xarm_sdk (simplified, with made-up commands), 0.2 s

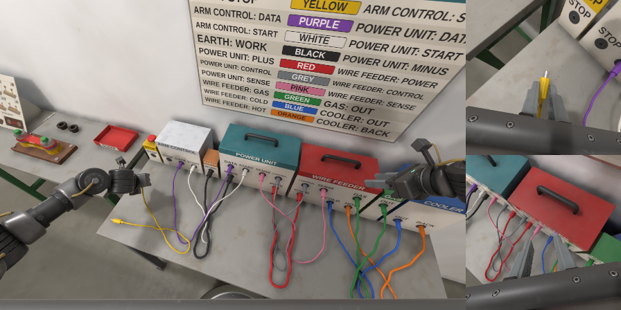R 435 -412 315, 51 28 -82, 47 -88 0, 34. L 558 377 91, 48 13 -87, 26 -97 0, 15. Base. Head 0 51. Camera 126 0 820, 62 0 -78, 0 -100 0
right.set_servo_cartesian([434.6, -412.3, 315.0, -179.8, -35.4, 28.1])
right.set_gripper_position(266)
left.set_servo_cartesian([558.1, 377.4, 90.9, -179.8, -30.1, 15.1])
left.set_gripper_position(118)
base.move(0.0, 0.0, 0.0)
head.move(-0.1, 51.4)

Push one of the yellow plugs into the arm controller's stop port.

right.set_servo_cartesian([434.7, -412.4, 315.0, -179.8, -35.4, 28.1])
left.set_servo_cartesian([585.6, 359.7, 88.8, -179.8, -30.2, 5.1])
left.set_gripper_position(3)
base.move(0.2, 0.0, 0.0)
head.move(-0.1, 51.3)
